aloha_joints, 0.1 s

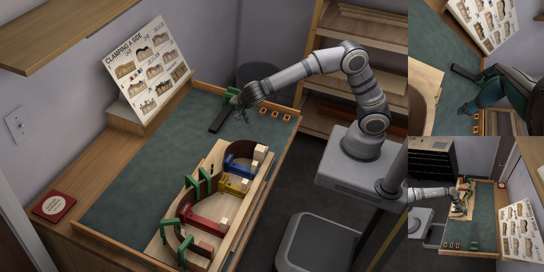R joints -14 25 20 93 -53 67 78, 505 131 196, -13 -24 -96, 88 -48 0, 53, tips 13 -6 104, 13 84 105, 5 36 63. Torso joints 590. Base. Camera 158 1141 1105, 32 -65 -69, -90 -45 1
[-0.237, 0.433, 0.357, 1.616, -0.922, 1.178, 1.369, 0.66, 0.013, -0.006, 0.104, 0.013, 0.084, 0.105, 0.005, 0.036, 0.063, 0.590, 0.000, 0.000, 0.000]

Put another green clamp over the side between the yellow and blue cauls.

[-0.098, 0.415, 0.312, 1.693, -0.968, 0.930, 1.209, 0.66, 0.012, -0.006, 0.104, 0.013, 0.084, 0.105, 0.005, 0.037, 0.063, 0.590, 0.000, 0.000, 0.000]
